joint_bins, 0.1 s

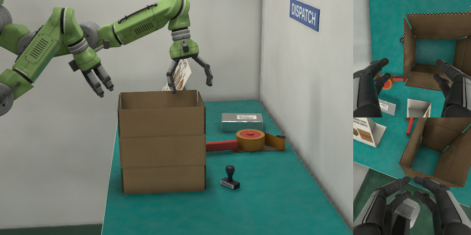R joints -42 -17 94 56 46 -139 154, 457 94 312, 39 18 -90, 46 -89 2, 7, tips 18 -12 147, 18 11 146, -18 11 147, -18 -11 146. L joints -4 60 28 25 56 -128 57, 736 113 314, 18 -19 -97, -98 -10 -17, 100, tips 19 58 147, 18 -58 147, -18 -58 146, -18 58 146. Torso joints 713. Base. Camera 729 -1515 765, -2 95 -32, 100 2 -2

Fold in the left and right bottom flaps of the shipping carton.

129 125 121 133 122 137 122 14 128 128 128 128 128 128 128 128 128 128 128 128 128 121 127 132 125 133 124 202 128 128 128 128 128 128 128 128 128 128 128 128 128 128 128 128
